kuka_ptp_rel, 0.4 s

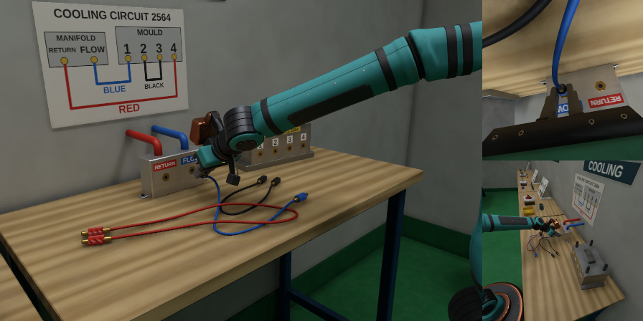R joints -8 -2 116 -52 31 69, 757 11 57, 70 -31 -64, 40 92 0, 17. Camera 239 853 383, 41 -86 -29, -90 -43 -2

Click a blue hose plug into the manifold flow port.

PTP_REL {A1 0.67, A2 -0.22, A3 0.56, A4 -0.51, A5 -2.12, A6 -0.32}
GRIP(0.0)
